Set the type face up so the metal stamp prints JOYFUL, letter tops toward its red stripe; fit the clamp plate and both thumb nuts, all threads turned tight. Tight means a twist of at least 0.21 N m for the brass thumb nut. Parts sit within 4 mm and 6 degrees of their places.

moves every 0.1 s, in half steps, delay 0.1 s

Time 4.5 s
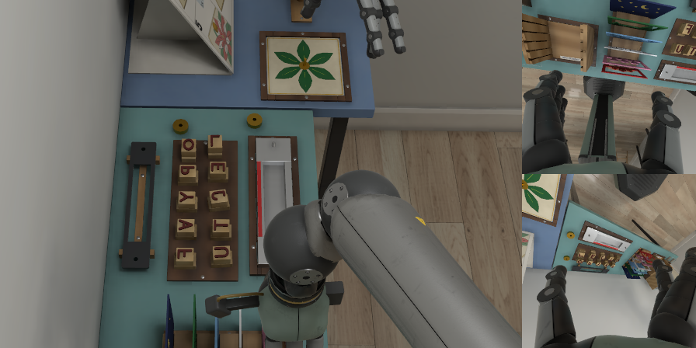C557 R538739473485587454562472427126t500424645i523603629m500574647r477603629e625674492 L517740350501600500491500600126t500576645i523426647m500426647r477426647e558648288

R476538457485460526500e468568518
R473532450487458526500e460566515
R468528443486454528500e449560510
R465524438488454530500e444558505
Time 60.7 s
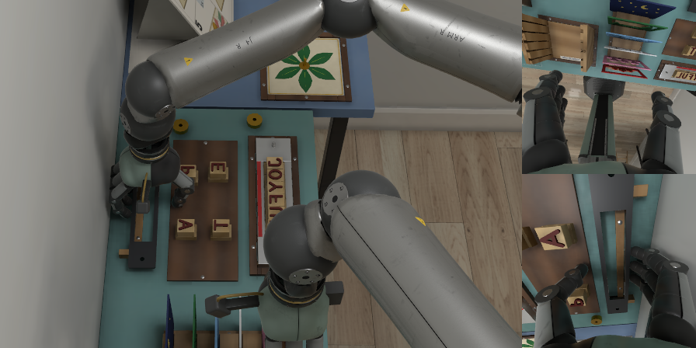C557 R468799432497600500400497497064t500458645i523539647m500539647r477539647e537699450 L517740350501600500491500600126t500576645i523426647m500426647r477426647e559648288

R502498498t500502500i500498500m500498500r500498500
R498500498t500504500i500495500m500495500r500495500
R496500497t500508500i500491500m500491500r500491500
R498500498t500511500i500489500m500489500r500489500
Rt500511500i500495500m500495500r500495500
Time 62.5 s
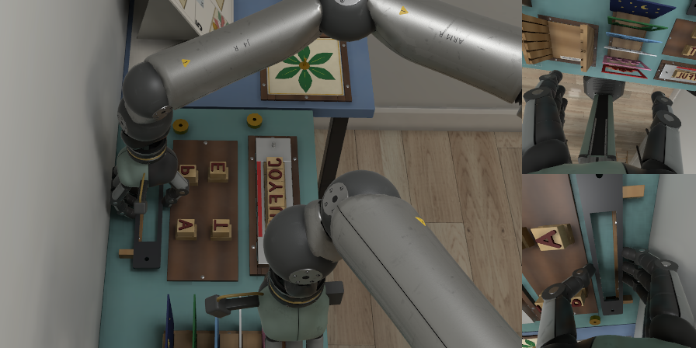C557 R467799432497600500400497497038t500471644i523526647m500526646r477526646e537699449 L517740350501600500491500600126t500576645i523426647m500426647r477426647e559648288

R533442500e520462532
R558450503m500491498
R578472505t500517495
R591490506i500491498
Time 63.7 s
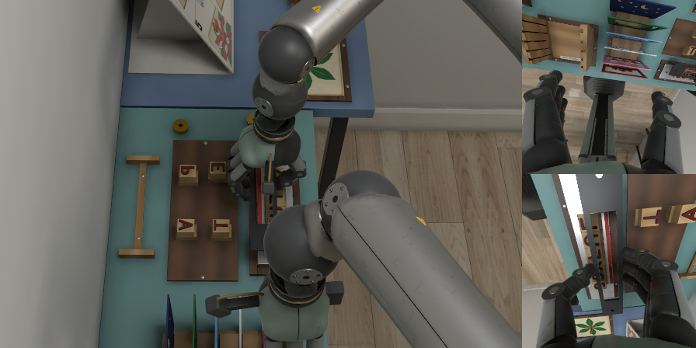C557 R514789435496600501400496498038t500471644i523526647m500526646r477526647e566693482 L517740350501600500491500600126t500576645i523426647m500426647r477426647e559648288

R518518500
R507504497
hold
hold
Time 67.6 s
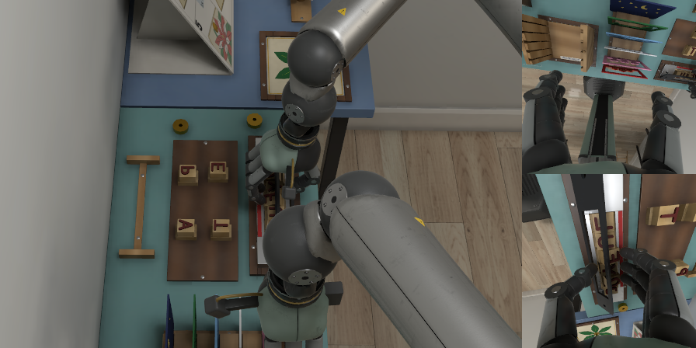C557 R518792435485599500401485499033t500474645i523524647m500525647r477524647e573697487 L517740350501600500491500600126t500576645i523426647m500426647r477426647e559648288

R506494501501500516500
hold
hold
Rt500502500i500497500m500498500r500498500
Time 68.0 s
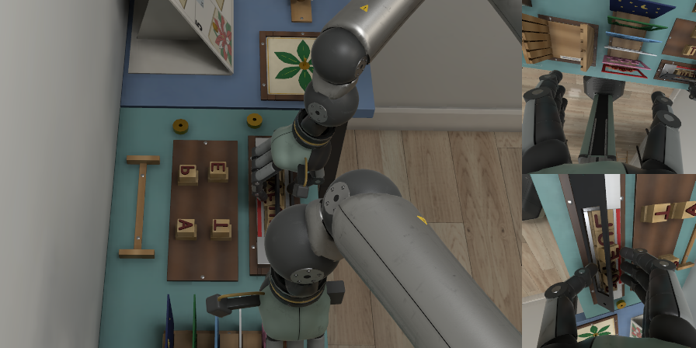C557 R519791436476597500403476499033t500474645i523524647m500525647r477524647e580699490 L517740350501600500491500600126t500576645i523426647m500426647r477426647e559648288

Rt500505500i500494500m500494500r500495500
Rt500505500r500495500
Rt500505500i500494500m500494500r500495500
Rt500505500i500494500m500494500r500495500
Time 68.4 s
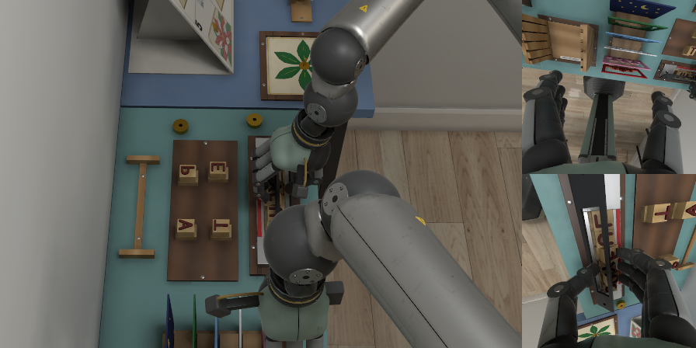C557 R519791436476597500403476499024t500478645i523519647m500520647r477520647e580699490 L517740350501600500491500600126t500576645i523426647m500426647r477426647e559648288

Rt500505500i500494500m500494500r500495500
Rt500505500i500494500m500494500r500495500
Rt500505500i500494500m500494500r500495500
Rt500505500i500494500m500494500r500495500
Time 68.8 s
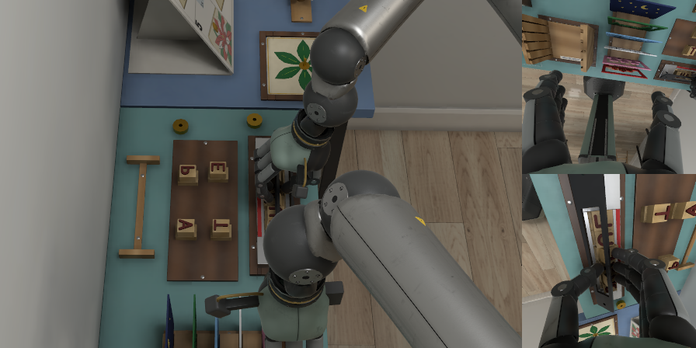C557 R519791436476597500403476499012t500483645i523512647m500513647r477514647e580699490 L517740350501600500491500600126t500576645i523426647m500426647r477426647e559648288

Rt500505500i500494500m500494500r500495500
Rt500505500i500498499m500494499r500494500
Rt500500499m500499499r500494500
Rt500502499i500497499m500497499r500499499
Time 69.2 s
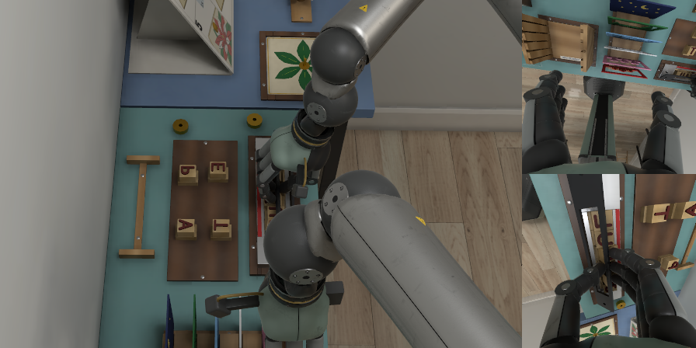C557 R519791436476597500403476499005t500486646i523509647m500509648r477509647e580699490 L517740350501600500491500600126t500576645i523426647m500426647r477426647e559648288

Rt500506497i500495499m500496498r500498498
Rt500511496i500494499m500494498r500496498
Rt500513495i500493498m500493498r500495498
Rm500493497r500494498
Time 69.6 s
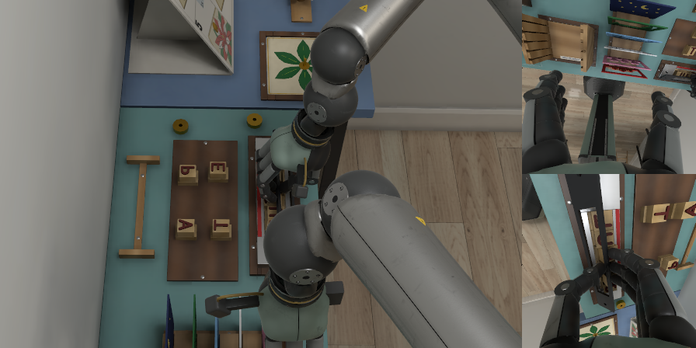C557 R519791436476597500403476499004t500487645i523508647m500508647r477509647e580699490 L517740350501600500491500600126t500576645i523426647m500426647r477426647e559648288

hold
Ri500493497
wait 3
R502496498
R502494498
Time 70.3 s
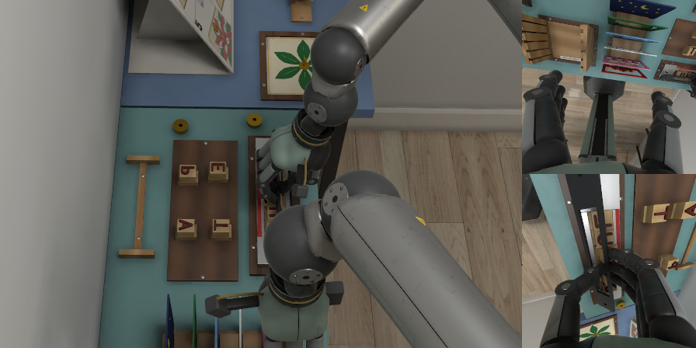C557 R519791436476597500403476499003t500487645i523508647m500508647r477509647e580699490 L517740350501600500491500600126t500576645i523426647m500426647r477426647e559648288

R502490498
R502488498
R502486498
R500488498
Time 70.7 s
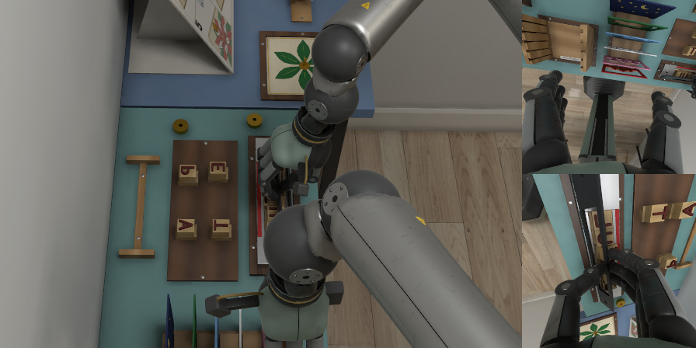C557 R519789436476597500403476499003t500487645i523507647m500508647r477508647e580699490 L517740350501600500491500600126t500576645i523426647m500426647r477426647e559648288

R500492498
hold
hold
R498496498500498490500
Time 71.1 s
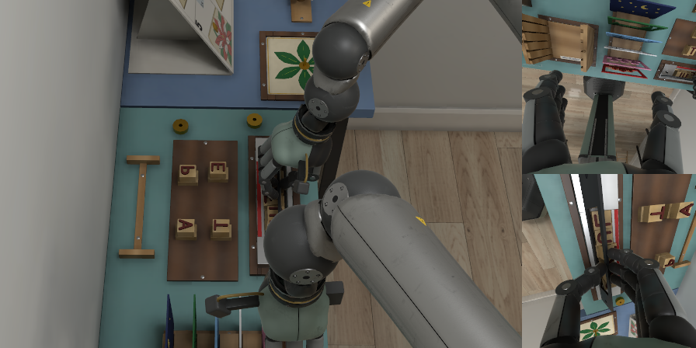C557 R519788436476597500403476499001t500488645i523507647m500507647r477507646e580698490 L517740350501600500491500600126t500576645i523426647m500426647r477426647e559648288

R498498498500498478500
R496498497501498472500
R496498499500500467500e442478464
R496498499500500467500
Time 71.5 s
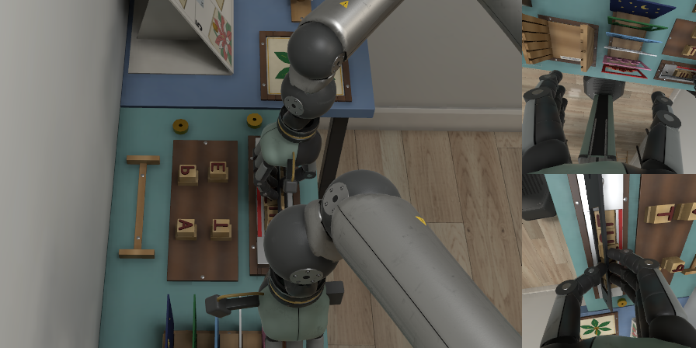C557 R518788436493600500400493498000t500489645i523507647m500507646r477507646e573696487 L517740350501600500491500600126t500576645i523426647m500426647r477426647e559648288

R498496498502500470500e443468456
R500498498502500468500
R498494500502500470500t500507497i500496499m500496499r500497499e443472448
R500498498501500482500t500502499i500499500m500499500r500499500
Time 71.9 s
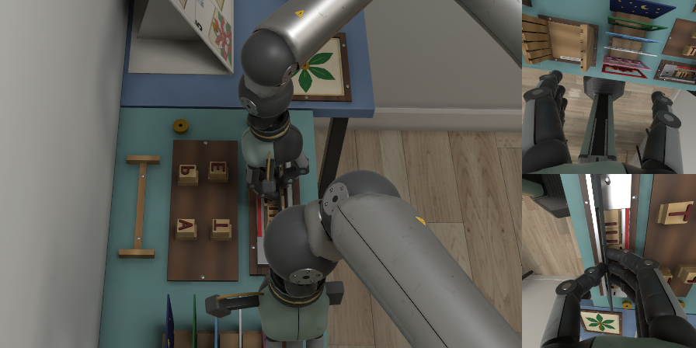C557 R518788436517599500401517498000t500489645i523506647m500506646r477507646e561691478 L517740350501600500491500600126t500576645i523426647m500426647r477426647e559648288

R500496498501500494500t500499500i500501500m500501500r500501500
Ri500501500
Rt500499500i500501500m500501500r500501500
R502498498t500499500i500502500m500502500r500502500
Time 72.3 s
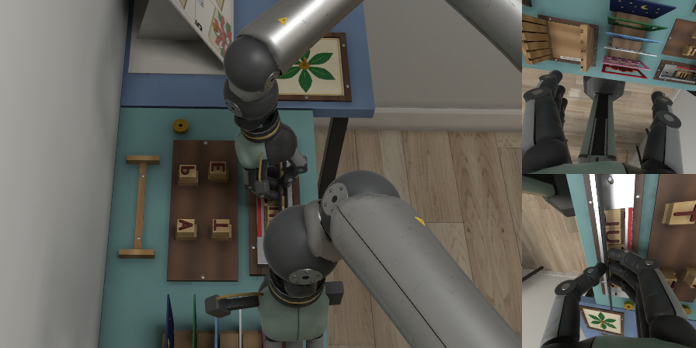C557 R518788436523597501403523498003t500487645i523508647m500508647r477508646e557688474 L517740350501600500491500600126t500576645i523426647m500426647r477426647e559647288

Rt500497500i500503500m500503500r500503500
Rt500497500i500504500m500504500r500504500
Rt500498500i500504500m500504500r500504500
hold
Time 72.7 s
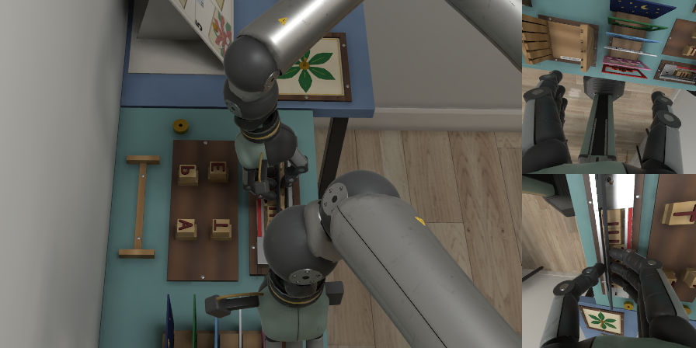C557 R518788436523597501403523498008t500485645i523511647m500511647r477511646e557688474 L517740350501600500491500600126t500576645i523426647m500426647r477426647e559647288

hold
R504500499t500501500
R504502499
R506502499
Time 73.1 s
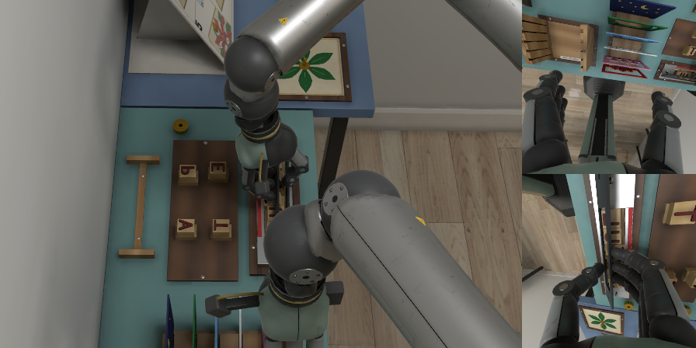C557 R518788436523597501403523498011t500485645i523513647m500513647r477513646e557688474 L517740350501600500491500600126t500576645i523426647m500426647r477426647e559647288

R506502499i500501500m500501500
hold
Rt500499500
Rt500502500i500499499r500499500
Rt500505500r500496500
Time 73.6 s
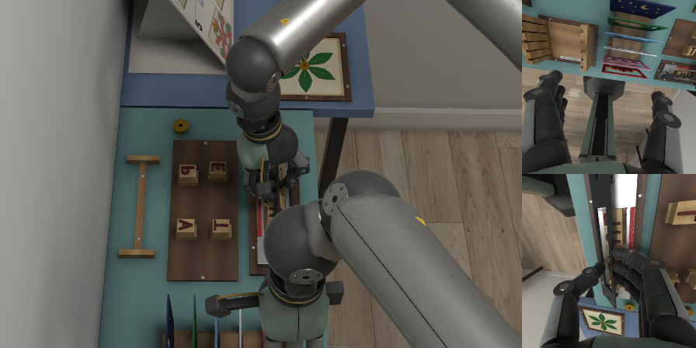C557 R519789436522597501403522498011t500485645i523514647m500513647r477513646e557689475 L517740350501600500491500600126t500576645i523426647m500426647r477426647e559647288

Ri500499500r500501500
Rt500505500r500501500
Rt500505500
Rt500501500
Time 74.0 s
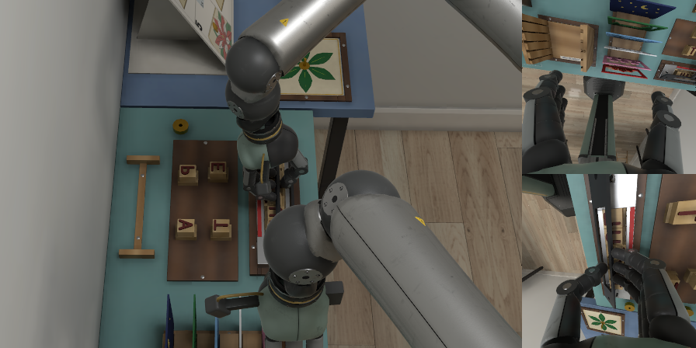C557 R519789436522597501403522498006t500490645i523513647m500514647r477512646e557689475 L517740350501600500491500600126t500576645i523426647m500426647r477426647e559647288

Rt500502498i500498499m500498499r500498499
Rt500503498i500497499m500497499r500497499
Rt500504498i500496499m500497499
Rr500498500
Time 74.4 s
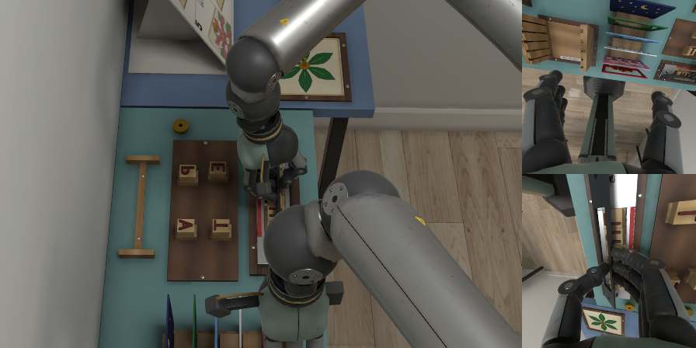C557 R519789436522597501403522498002t500493644i523512646m500512646r477512646e557689475 L517740350501600500491500600126t500576645i523426647m500426647r477426647e559647288

hold
hold
Rm500498500r500499500
Rt500502499i500499500r500498500
Rt500499502i500499501m500499501r500499501
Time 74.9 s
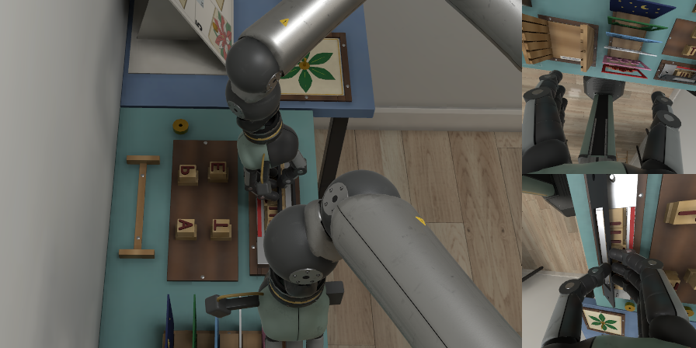C557 R519789436523597501403523498000t500495643i523509646m500511646r477509646e557689475 L517740350501600500491500600126t500576645i523426647m500426647r477426647e559647288

Ri500497501m500496501r500497501
Ri500496501r500496501
Ri500496500m500494500r500495500
Rt500503499i500499499m500498499r500499499
Rt500507497i500497498m500495498r500497498
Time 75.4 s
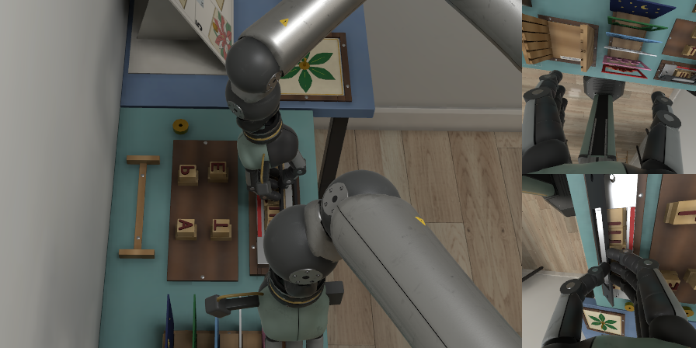C557 R519789436523597501403523498000t500493645i523506647m500509648r477506647e557689475 L517740350501600500491500600126t500576645i523426647m500426647r477426647e559647288

Rt500504498i500499499m500497498r500499499
hold
Rt500503499
hold
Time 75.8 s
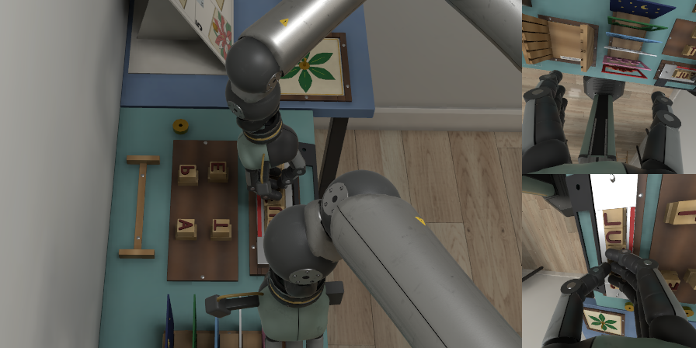C557 R519789436523597501403523498000t500495644i523504646m500509647r477504646e557689475 L517740350501600500491500600126t500576645i523426647m500426647r477426647e559647288

R502488498498494508500t500501500i500502501m500498499r500502501
R505474497498488522500t500494500i500507501m500503499r500507501
R507464497499484528500t500488500i500512501m500507499r500512501
R507462497498482530500t500486500i500512500m500508499r500512500
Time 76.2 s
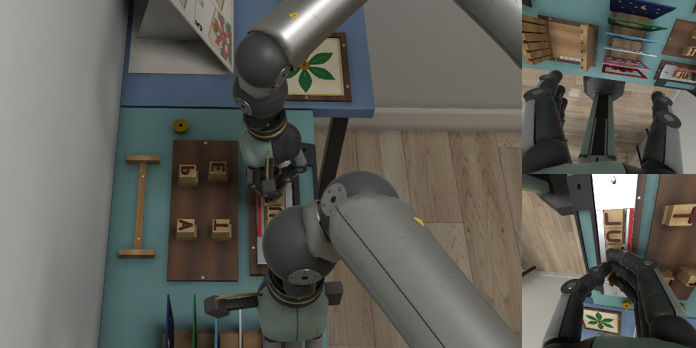C557 R519787436515599501401515494000t500494645i523506646m500510647r477506646e561688478 L517740350501600500491500600126t500576645i523426647m500426647r477426647e559647288

R504472499498486522500i500508500
hold
R500498498500500502500
Rt500499500
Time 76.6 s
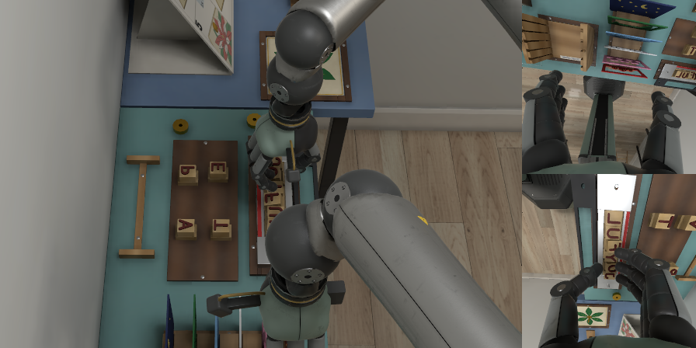C557 R519781436500600500401500484018t500481645i523517646m500517646r477517646e570689484 L518740350501600500491500600126t500576645i523426647m500426647r477426647e559647288

hold
Rt500496502i500506502m500504502r500506502
Rt500482505i500524505m500518505r500528505
Rt500464505i500553500m500538504r500556499
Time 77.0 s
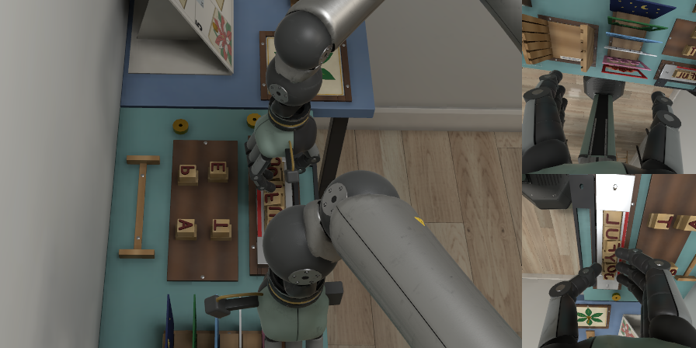C557 R519781436499600500401499485021t500480645i523519647m500518647r477519647e570689484 L517740350501600500491500600126t500576645i523426647m500426647r477426647e559647288

Rt500456500i500571485m500547499r500565489
Rt500461496i500559479m500539495r500556479
Rt500474495
Rt500485496i500514490r500516489
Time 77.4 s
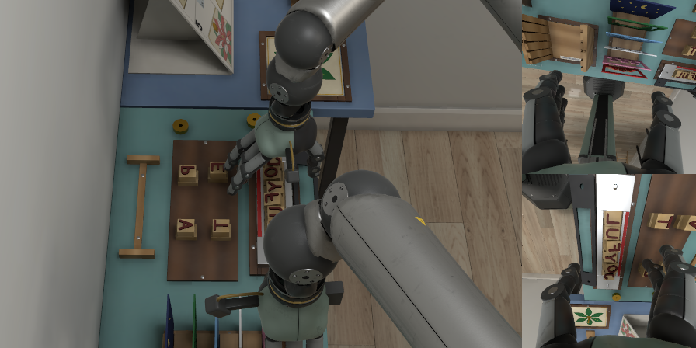C557 R519781436500600500401499485108t500440649i523588640m500565649r477586641e570689484 L517740350501600500491500600126t500576645i523426647m500426647r477426647e559647288

Ri500506495m500503499r500507494
Rm500499500
R501498496500478502500t500502499m500496500e497492495
R497500493499446504500t500506499m500492500
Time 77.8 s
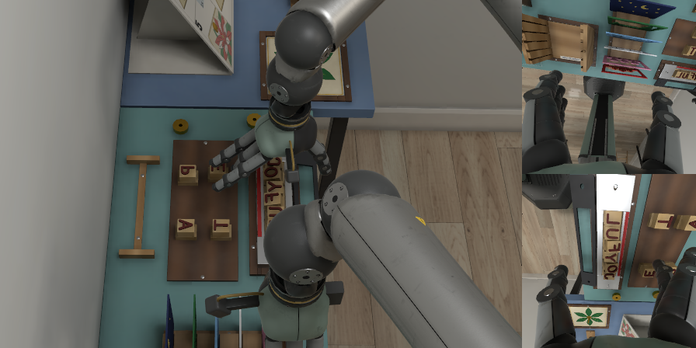C557 R519781436499600500401499485126t500426646i523602629m500573647r477600631e570689484 L517740350501600500491500600126t500576645i523426647m500426647r477426647e559647288

R496502491499428506500t500509500m500491500
R497502493497422507500t500510500m500490500
R497502493495420507500t500509500m500490500
R497502495495420505500t500508500m500489500e509500506
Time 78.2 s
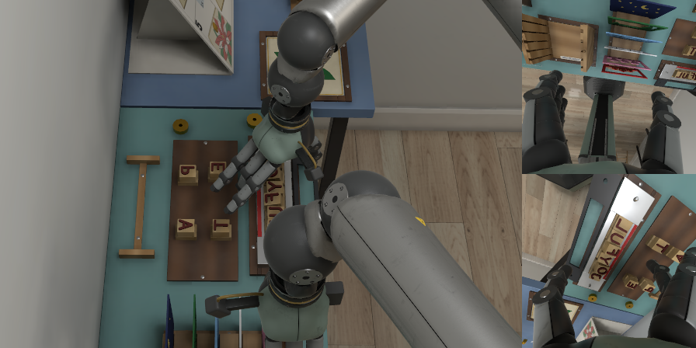C557 R518782434496600497420495441110t500435645i523603629m500562647r477599632e571689485 L517740350501600500491500600126t500576645i523426647m500426647r477426647e559648288

R497500495495422503500t500506500m500489500
R497500495493420503500t500506500m500489500
R497502493493420503500t500507499m500489500
R497502495493420503500t500508499m500489500e491494494
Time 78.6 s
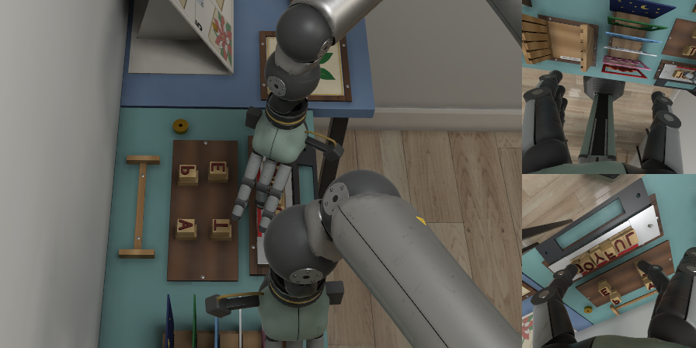C557 R517783434497599490468489406089t500443646i523603629m500549647r477599632e573689486 L517740350501600500491500600126t500576645i523426647m500426647r477426647e559648288

R497500495492422500500t500508499m500488500
R495500495492422498500t500508500m500488500
R495502495494420497500t500509500m500488500
R497504495494420497500t500509500m500494500e459480468
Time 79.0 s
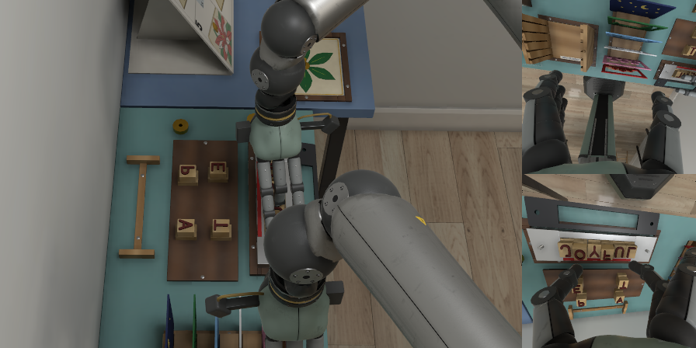C557 R515783433505598483526483405067t500451645i523603629m500536647r477599632e570688484 L517740350501600500491500600126t500576645i523426647m500426647r477426647e559648288

R497504493494420497500t500509500m500495500
R497502495495422495500t500509500m500496500
R499504496497422493500t500511500
R499506496497422493500t500512500e449478447
